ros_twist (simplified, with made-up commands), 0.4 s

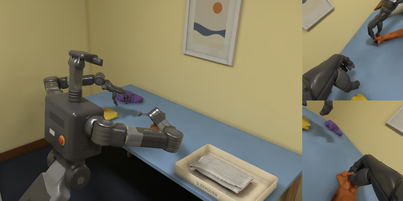R 599 0 847, 28 21 -94, 75 57 35, 0, tips 15 37 125, 22 54 127, 1 51 127, -13 47 121, -28 49 109. L 524 270 922, 15 -9 -98, -83 52 -18, 44, tips 15 -17 124, 21 -76 125, 4 -76 125, -13 -76 122, -28 -79 110. Base. Camera -576 -1152 1721, 64 66 -40, 73 -69 3

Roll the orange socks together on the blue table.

right_twist: {linear: {x: -0.031, y: -0.038, z: -0.002}, angular: {x: 0.20, y: -0.25, z: -0.07}}
right_gripper: {position: 0.000}
right_thumb: {thumb_x: 0.000, thumb_y: 0.000, thumb_z: 0.000}
right_index: {index_x: 0.000, index_y: 0.000, index_z: 0.000}
right_middle: {middle_x: 0.000, middle_y: 0.000, middle_z: 0.000}
right_ring: {ring_x: 0.000, ring_y: 0.000, ring_z: 0.000}
right_little: {little_x: 0.000, little_y: 0.000, little_z: 0.000}
left_twist: {linear: {x: 0.000, y: 0.000, z: 0.000}, angular: {x: 0.00, y: 0.00, z: 0.00}}
left_gripper: {position: 0.044}
left_thumb: {thumb_x: 0.000, thumb_y: 0.000, thumb_z: 0.000}
left_index: {index_x: 0.000, index_y: 0.000, index_z: 0.000}
left_middle: {middle_x: 0.000, middle_y: 0.000, middle_z: 0.000}
left_ring: {ring_x: 0.000, ring_y: 0.000, ring_z: 0.000}
left_little: {little_x: 0.000, little_y: 0.000, little_z: 0.000}
cmd_vel: {linear: {x: 0.000, y: 0.000}, angular: {z: 0.000}}
